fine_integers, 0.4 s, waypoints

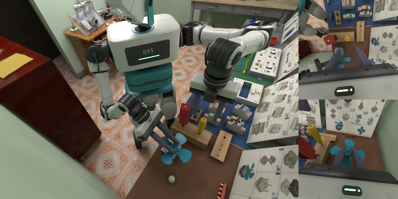R 508 3 159, 55 54 -64, 70 -71 1, 32. L 473 133 279, 0 1 -100, 66 75 0, 62. Base. Camera 757 -95 759, -66 7 -75, 22 97 -10
50807,292,15906,-23885,-9909,-11327,3226,47344,13349,27950,-11086,-29351,-73,6184,0,0,0

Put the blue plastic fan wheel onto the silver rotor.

46853,426,15485,-23839,-9949,-11181,0,47369,13344,27966,-11087,-29355,-92,6184,-13,-4,-1
